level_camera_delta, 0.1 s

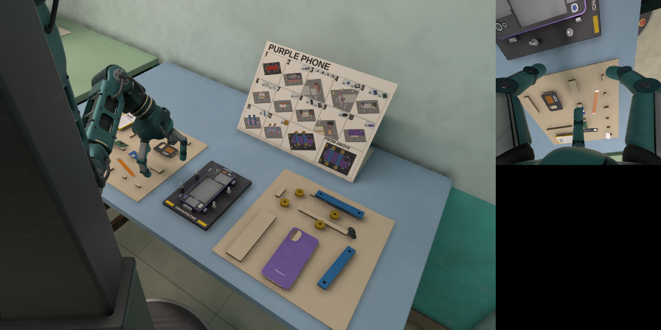R -204 635 691, 1 100 -1, -98 1 -21, 101, tips 0 -64 152, 49 28 152, -49 29 152. Base. Camera 719, 4 68 73, 100 -6 0

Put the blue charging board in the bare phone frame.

R488500511501488501481t500508500i489494500m511494500 B500500500
